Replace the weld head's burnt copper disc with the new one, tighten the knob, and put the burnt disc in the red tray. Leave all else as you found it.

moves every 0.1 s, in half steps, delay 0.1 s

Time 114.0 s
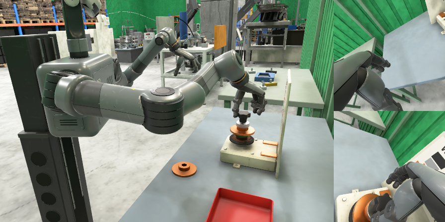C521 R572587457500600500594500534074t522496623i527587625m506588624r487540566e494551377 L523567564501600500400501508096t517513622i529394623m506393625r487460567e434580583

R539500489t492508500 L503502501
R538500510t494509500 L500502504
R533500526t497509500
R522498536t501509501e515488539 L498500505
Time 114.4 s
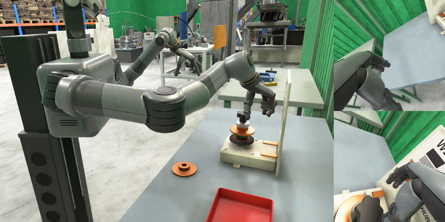C521 R579587456500600500594500534069t511501623i527587625m506588624r487540566e495551380 L523567564501600501400501508096t517513622i529394623m506393625r487460567e434580583

R508498543t505508501
R492498542t507505501
R477500538t508501501 L498500501
R463502525t508495501
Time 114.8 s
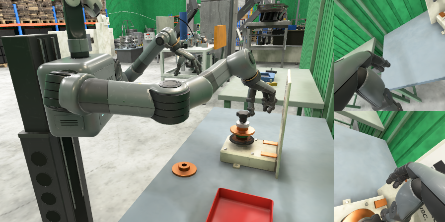C521 R580586465500600500594500535054t513516623i527587625m506588624r487540566e498549388 L523567565501600500400501508096t517513622i529394623m506393625r487460567e434580583

R457502508t508491501 L498498496
R459502489t505488500
R467502474t501487500 L500498496
R480500463t497488499 L502498495
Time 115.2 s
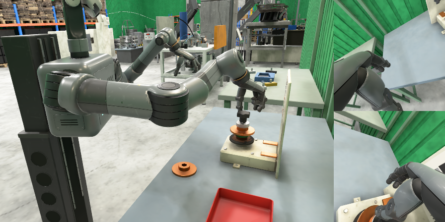C521 R572587466500600500594500535060t524510624i527587625m506588624r487540566e497550383 L523567565501600500400501507096t517513622i529394623m506393625r487460567e434580583

R492500457t495490499
R506500454t495493499
R520500459t494499500
R533500472t493503500 L502500499
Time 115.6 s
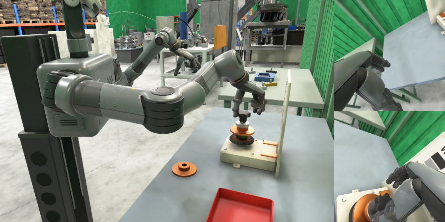C521 R571586458500600500594500534073t524497623i527587625m506588624r487540566e494551378 L523567564501600500400501508096t517513622i529394623m506393625r487460567e434580583

R538500490t492507500 L502502504
R527498500t493509500
R510498506t497510500 L500502504
Rt500509500
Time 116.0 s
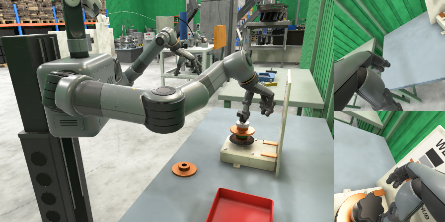C521 R577587455500600500594500534070t512501623i527587625m506588624r487540566e495551379 L524567564501600500400501508096t517513622i529394623m506393625r487460567e434580583

R499498503t503508501
Rt504507501 L498500501
Rt505506501
Rt506506501
